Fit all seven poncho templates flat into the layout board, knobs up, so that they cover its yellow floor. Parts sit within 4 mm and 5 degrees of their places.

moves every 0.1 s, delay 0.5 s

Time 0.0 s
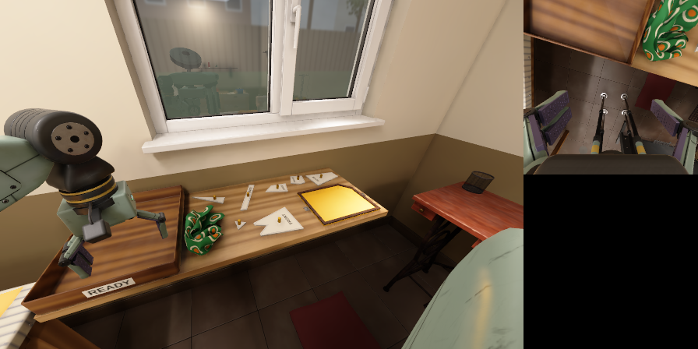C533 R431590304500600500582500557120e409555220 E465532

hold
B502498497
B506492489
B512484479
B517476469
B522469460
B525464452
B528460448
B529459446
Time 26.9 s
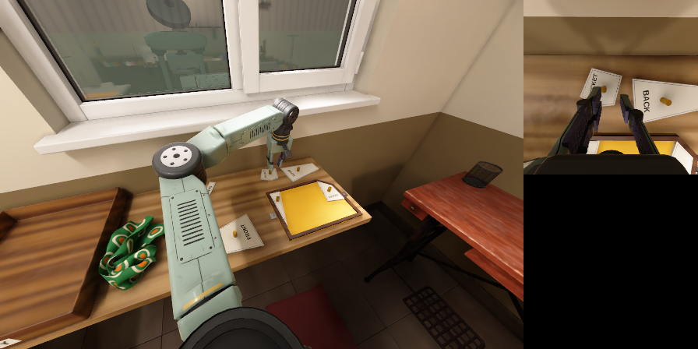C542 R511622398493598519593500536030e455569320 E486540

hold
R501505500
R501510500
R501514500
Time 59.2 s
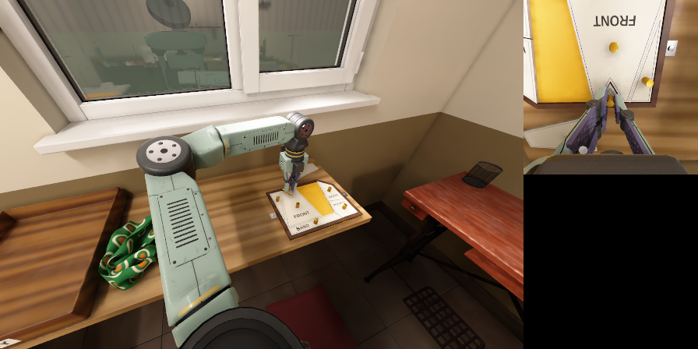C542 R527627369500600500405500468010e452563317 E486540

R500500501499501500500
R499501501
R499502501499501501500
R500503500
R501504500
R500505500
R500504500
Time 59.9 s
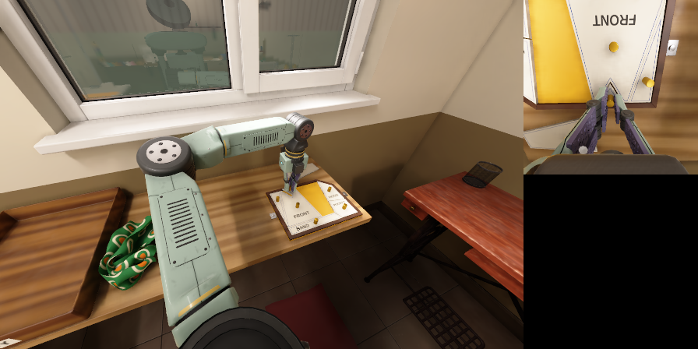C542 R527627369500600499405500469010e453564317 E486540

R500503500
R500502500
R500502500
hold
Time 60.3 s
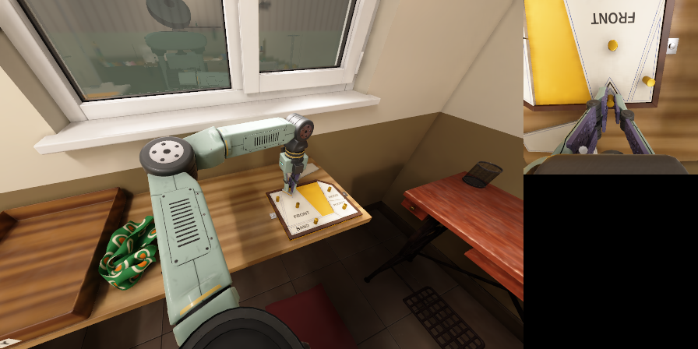C542 R527628369499600499405499469010e453564318 E486540

hold
R500500500500500500510
hold
hold
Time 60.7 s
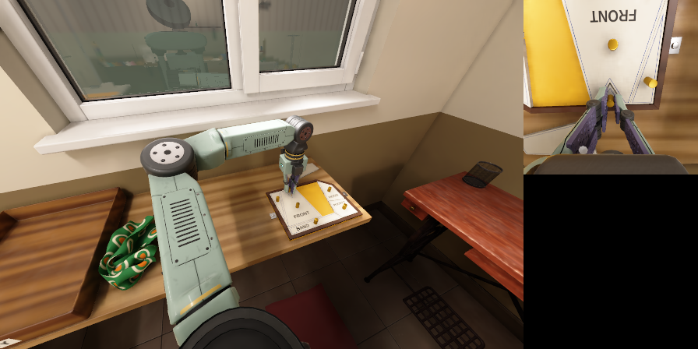C542 R527630369499600499405499469010e453565318 E486540

hold
hold
hold
R500494500500500500510
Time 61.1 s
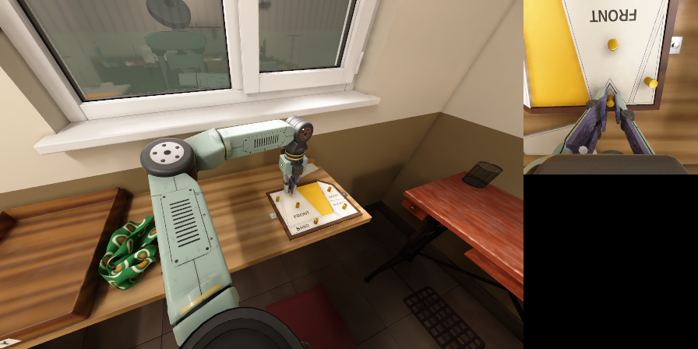C542 R527630369499600499405499469016e453565318 E486540

R501488502
R504481509501502499500
R508479519502505500500
R513485532503509500500
R518494542504512500500
R520500548504513500500
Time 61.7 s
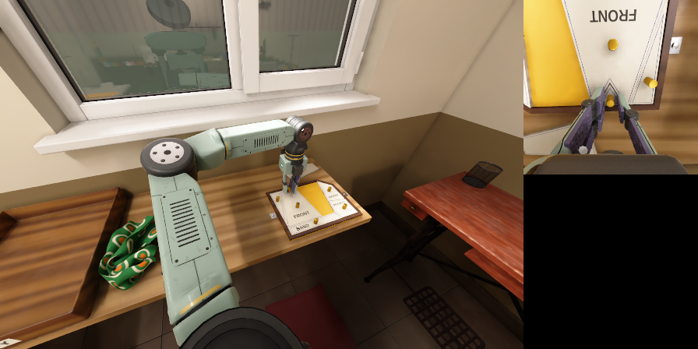C542 R527628369499600499405499469024e453564318 E486540

R521500549505513501500
R519502545505512501500
R517504539505510501500
R511506528504507500500
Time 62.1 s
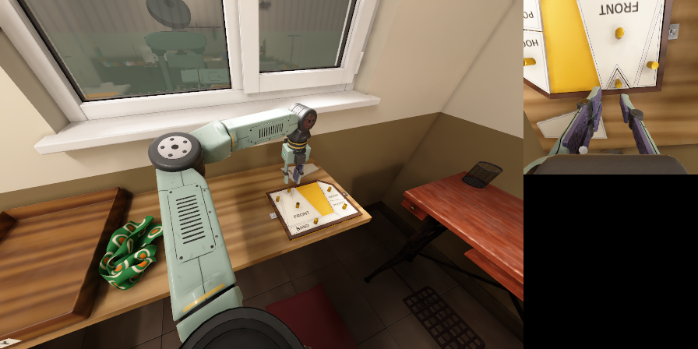C542 R531621379500600502402500478030e462563322 E486540

R507508517503505500500
R502507508
hold
hold
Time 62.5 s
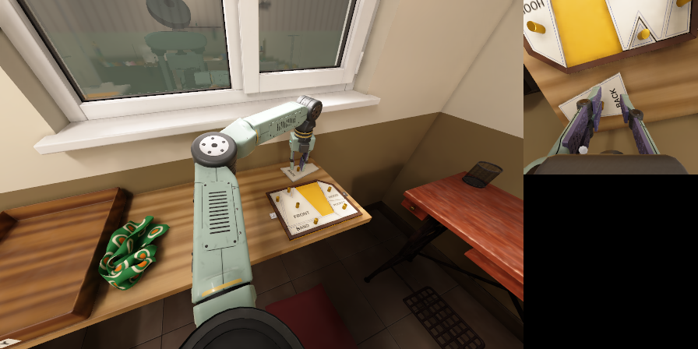C542 R539621398500600507400500496030e480567328 E486540

R500500500
hold
hold
R501505500
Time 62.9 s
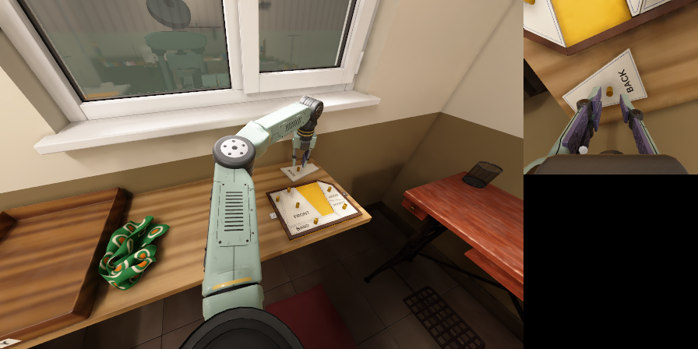C542 R542624404500599510400500502030e484569329 E486540

R501510500
R501514500
R500514500500500500470
R500512500
R500507500
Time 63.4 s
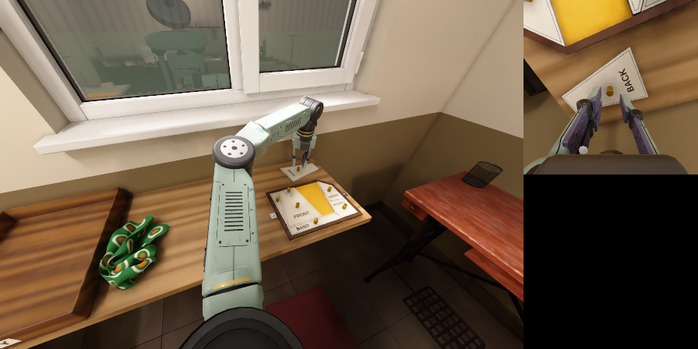C542 R542625405500599511400500502030e483570329 E486540

hold
hold
hold
R500493499500501500500
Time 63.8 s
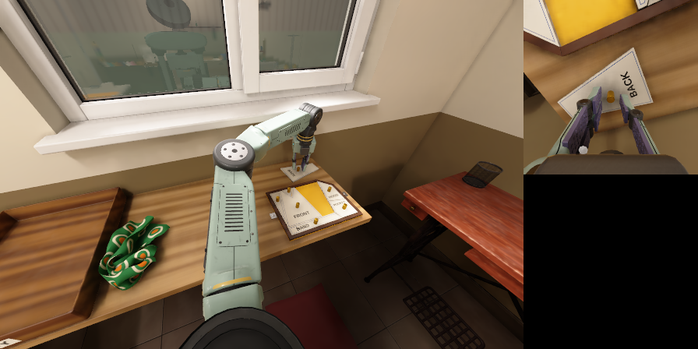C542 R542630405500599510400500502025e483572330 E486540

R500485498500502500500
R501476495500507500500
R502473491500512500500
R504481487500516500500
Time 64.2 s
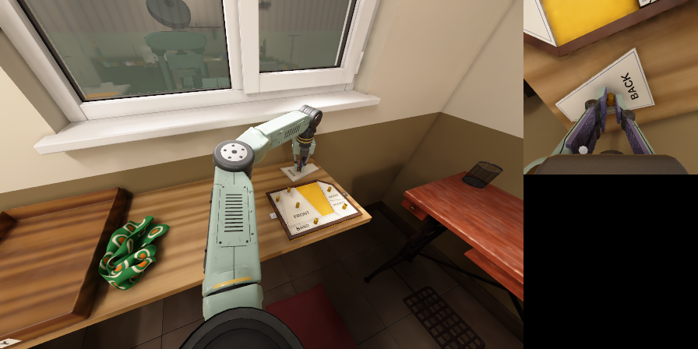C542 R542631405500599511400500502012e483573330 E486540

R504492485500518500500
R504499485499519500500
R504500485499519500500
R505500484500519500500
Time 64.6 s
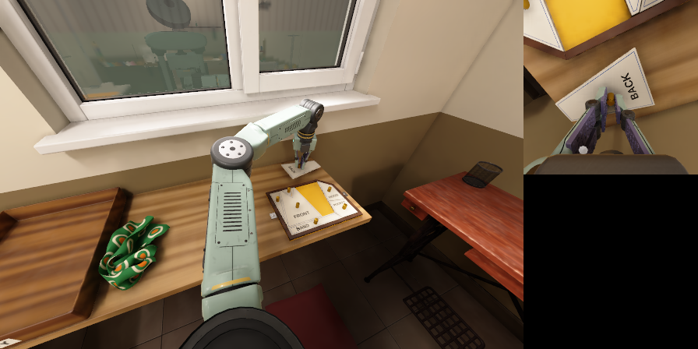C542 R543622402501599511401500512011e482568329 E486540

R504500484500519500500
R504500485499519500500
R504500484499519500500
R504500484500519500500
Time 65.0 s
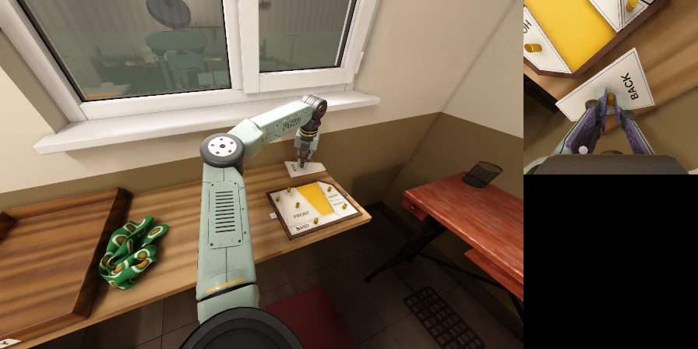C542 R544620396504599510407500538011e477567328 E486540

R504499484500519500500
R504500484499519500500
R504500485499519500500
R504500484500520500500
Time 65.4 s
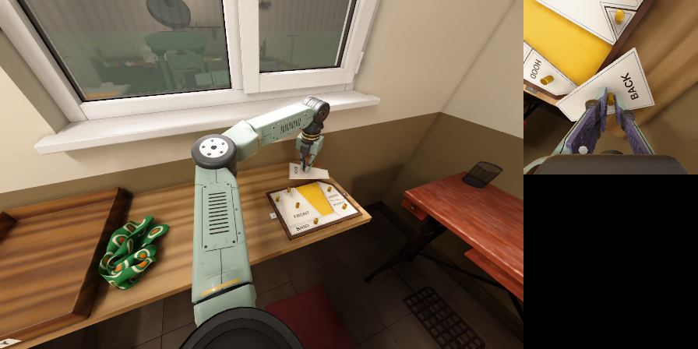C542 R546621389506599508422500562011e473568327 E486540

R504499484500519500500
R504500485500519500500
R504500485500519500500
R504500485500519500500
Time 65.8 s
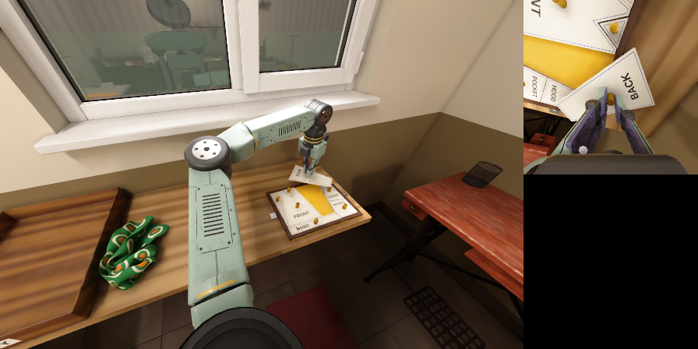C542 R548621383508599506442500582011e470568326 E486540

R504499484499519500500
R504500484499519500500
R504501484499519500500
R503503485500518500500
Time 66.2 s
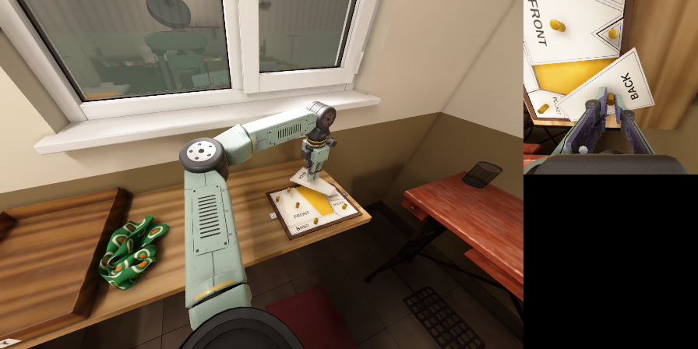C542 R549620376509599504467499595011e468569325 E486540

R503506488500515500500
R502511492500510500500
R501515495499506500500
R500512497
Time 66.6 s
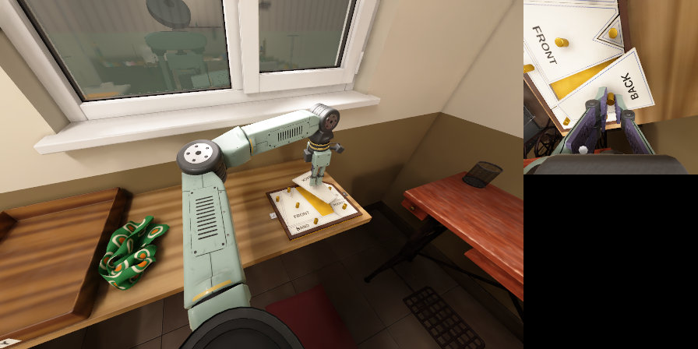C542 R551621369510599501495500600011e466570325 E486540

R500506499500501500500
R500502500
hold
hold
